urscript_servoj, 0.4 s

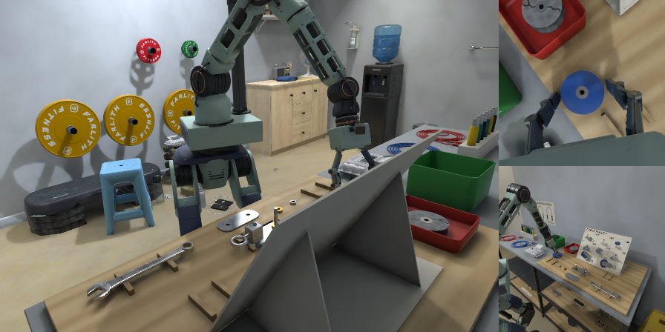R joints -27 40 15 110 -57 26 -93, 488 292 36, 34 0 -94, 1 -100 0, 105. Torso joints 343. Base. Camera 1168 -242 424, -89 29 -35, 32 95 -4
servoj([-0.4629, 0.6908, 0.2679, 1.9137, -0.9976, 0.4540, -1.6155])
rq_move(61)
set_torso([0.343])
set_base([0.000, 0.000, 0.0000])

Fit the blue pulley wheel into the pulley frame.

rq_move(134)
set_base([0.000, 0.000, -0.0003])
